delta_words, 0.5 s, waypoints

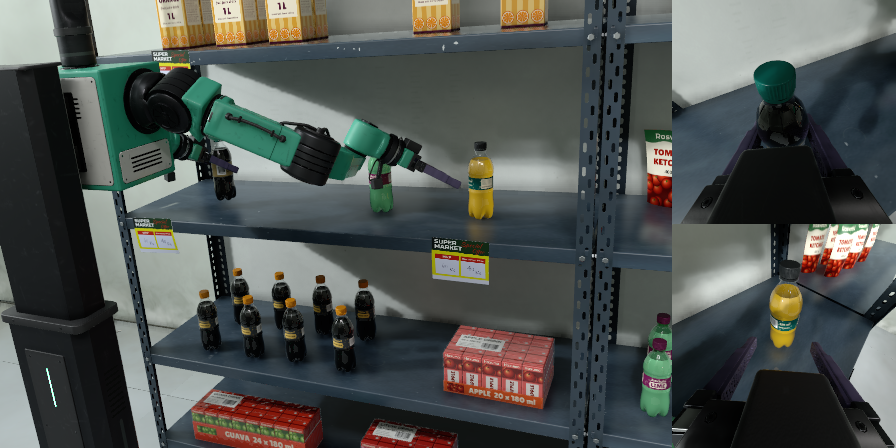R 228 383 1469, 83 53 19, 22 0 -98, 80. L -331 381 1765, 62 53 58, 68 0 -73, 56. Camera 1348, -2 31 95, 100 8 0

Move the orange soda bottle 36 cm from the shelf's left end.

R right 35 down 7 away 7 tipaway 0 L up 1 close 5
